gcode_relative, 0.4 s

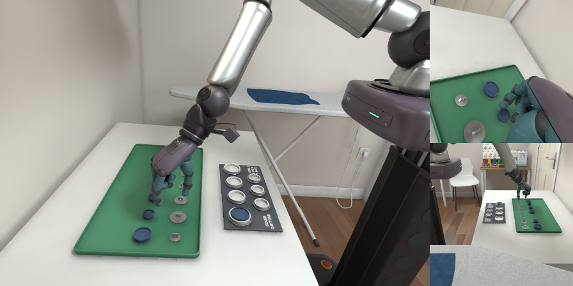R 569 127 68, -2 2 -100, 77 63 -1, 34, tips 15 13 125, 15 81 126, 6 44 74, -10 41 65, -21 39 59. Camera 492 576 433, -2 -90 -44, -100 -2 8

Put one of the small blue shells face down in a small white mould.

G91 G1 X34.3 Y3.7 Z-15.6 A-0.4 B-0.5 C-0.8 S33.8
